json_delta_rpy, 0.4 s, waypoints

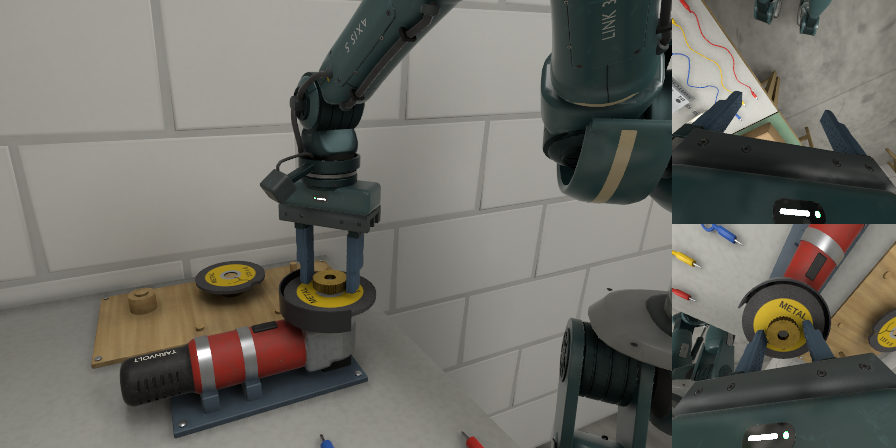R 139 -499 120, 0 0 -100, -9 -100 0, 51. L 337 25 338, 0 0 -100, 1 100 0, 110. Base. Camera 598 -338 363, -89 -30 -34, -32 95 0

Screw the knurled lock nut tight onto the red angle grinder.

{"right": {"position": {"x": -0.4, "y": -0.1, "z": 0.3}, "rotation": {"roll": -0.1, "pitch": 0.0, "yaw": 15.1}, "grip": 0.36}, "left": {"position": {"x": -0.4, "y": 0.4, "z": 0.2}, "rotation": {"roll": 0.0, "pitch": 0.1, "yaw": 0.8}}, "base": {"forward": 0.2, "left": -0.2, "turn_left": 0.0}}
